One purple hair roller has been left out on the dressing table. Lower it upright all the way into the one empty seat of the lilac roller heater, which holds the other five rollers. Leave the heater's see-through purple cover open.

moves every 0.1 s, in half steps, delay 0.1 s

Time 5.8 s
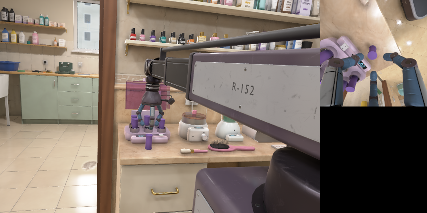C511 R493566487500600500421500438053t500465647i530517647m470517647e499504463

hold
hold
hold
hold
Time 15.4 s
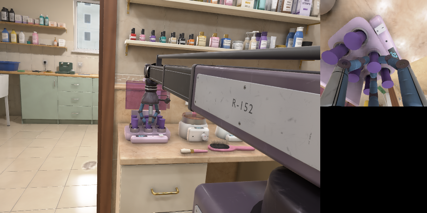C511 R490570520500600501421500438025t500480646i518510646m481510646e496509495

Rt500499500i501500500m499500500
Rt500499500i501501500m499501500
Rt500498500i502501500m499501500
Rt500498500i502501500m498501500
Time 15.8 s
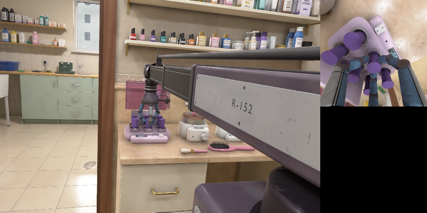C511 R490570520500600501421500438029t500478646i520511646m480511646e496509495

Rt500493500i506503500m494503500
Ri505503500m495503500
Rt500495500
hold
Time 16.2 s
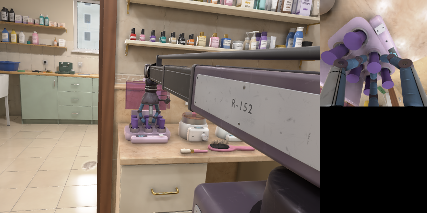C511 R490570520500600501421500438040t500472646i524514646m475514646e496509495

hold
hold
R500496500
R500488500e498488500
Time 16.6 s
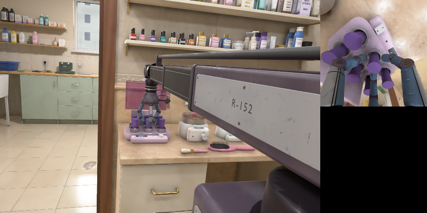C511 R490570520500600501421500438043t500470646i526515646m474515646e496509495

R500472500e498474500
R500454500e498458500
R500438500e498444500
R500422500e498438500
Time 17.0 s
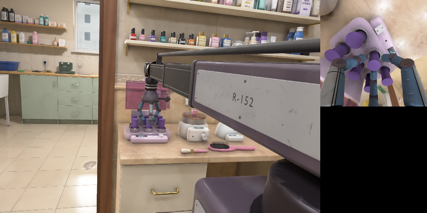C511 R490567520500600501421500438043t500470646i526515646m474515646e496506495

R500420500e498436500
R500424500e500436500
R500422500e500436500
R500422498e500436500
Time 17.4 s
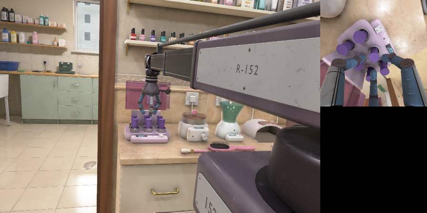C511 R490558520500600501421500438043t500470646i526515646m474515646e496496495

R500424498e500436500
R500424498e498436500
R500430500e498436502
R500442500e498442502
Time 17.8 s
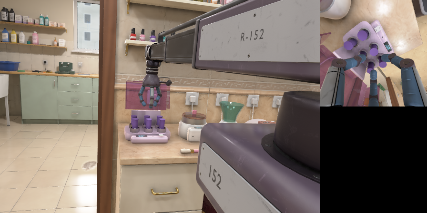C511 R490548520500600501421500438043t500470646i526515646m474515646e496486495

hold
R500480500
hold
hold
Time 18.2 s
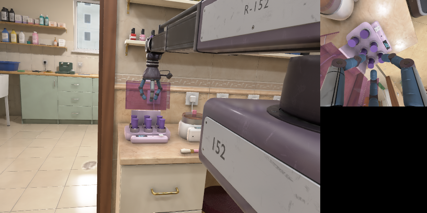C511 R490540520500600501421500438043t500470646i526515646m474515646e496479495

hold
hold
hold
hold
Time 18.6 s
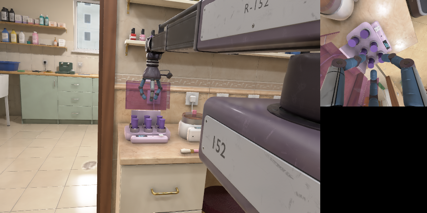C511 R490540520500600501421500438043t500470646i526515646m474515646e496479495

hold
hold
hold
hold
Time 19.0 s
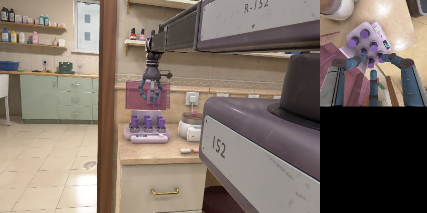C511 R490540520500600501421500438043t500470646i526515646m474515646e496479495

hold
hold
hold
hold
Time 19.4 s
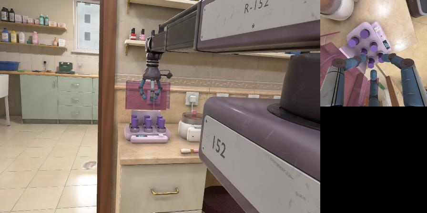C511 R490540520500600501421500438043t500470646i526515646m474515646e496479495

hold
hold
hold
hold
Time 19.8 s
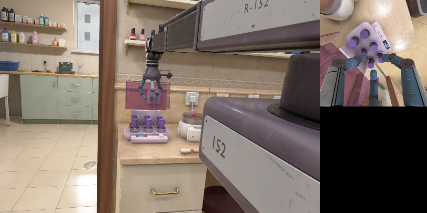C511 R490540520500600501421500438043t500470646i526515646m474515646e496479495

done
